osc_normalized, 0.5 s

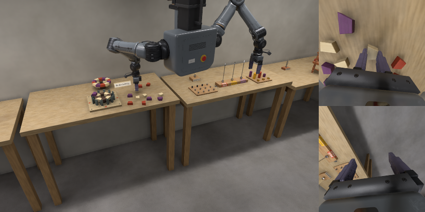R -111 -577 1108, 0 0 -100, -94 34 0, 94. L 481 172 896, 0 0 -100, 90 -44 0, 29. Base. Camera -1149 907 1782, 74 -44 -51, -52 -86 -2

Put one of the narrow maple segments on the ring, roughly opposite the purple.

[0.000, 0.000, 0.000, 0.000, 0.000, 0.000, -1.00, -0.065, 0.265, 0.460, 0.008, 0.000, 0.279, 0.56, 0.000, 0.000, 0.000]
